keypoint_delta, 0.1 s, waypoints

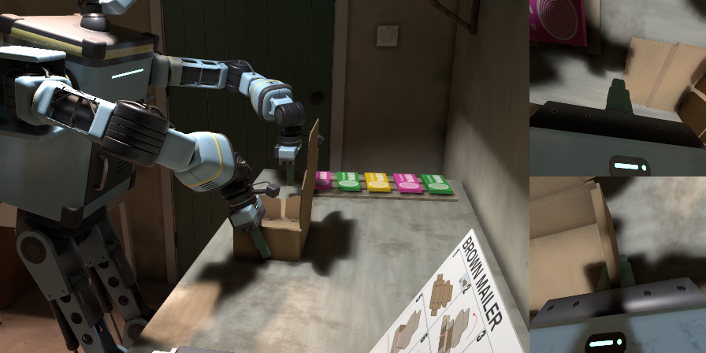R 2 534 1127, 41 91 -10, -19 -2 -98, 9. L 78 494 1525, 3 100 8, -24 9 -97, 0. Base. Camera 556, 0 30 95, 100 0 0

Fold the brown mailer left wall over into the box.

R499510498503499490504497499 L502505501499500501498500501 B500500500
